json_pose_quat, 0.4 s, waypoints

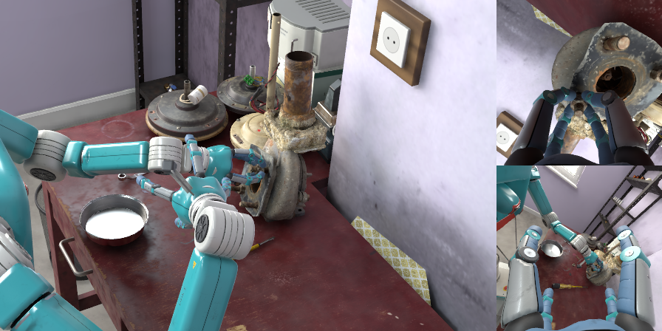R 372 -269 377, 16 94 -29, 96 -23 -19, 126, tips 0 -73 123, 72 0 123, 0 72 123, -72 0 123. L 663 -28 140, 92 -23 -31, -28 17 -95, 16, tips 0 14 123, 15 0 122, 0 -15 124, -15 0 122. Camera -99 -1242 1227, 41 68 -60, 87 -49 5
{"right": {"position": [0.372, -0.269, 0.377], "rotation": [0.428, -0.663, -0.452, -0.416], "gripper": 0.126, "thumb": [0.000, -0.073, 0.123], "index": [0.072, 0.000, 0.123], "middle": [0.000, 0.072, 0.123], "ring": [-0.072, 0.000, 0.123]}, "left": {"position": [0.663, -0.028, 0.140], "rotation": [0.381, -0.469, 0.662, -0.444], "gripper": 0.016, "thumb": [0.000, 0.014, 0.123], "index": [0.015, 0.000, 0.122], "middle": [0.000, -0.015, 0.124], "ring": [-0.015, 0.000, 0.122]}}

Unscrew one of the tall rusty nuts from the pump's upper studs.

{"right": {"position": [0.371, -0.269, 0.377], "rotation": [0.427, -0.663, -0.453, -0.416]}, "left": {"position": [0.664, -0.027, 0.141], "rotation": [0.324, -0.550, 0.597, -0.486], "gripper": 0.022, "thumb": [0.000, 0.017, 0.124], "index": [0.019, 0.000, 0.123], "middle": [0.000, -0.019, 0.124], "ring": [-0.018, 0.000, 0.123]}}
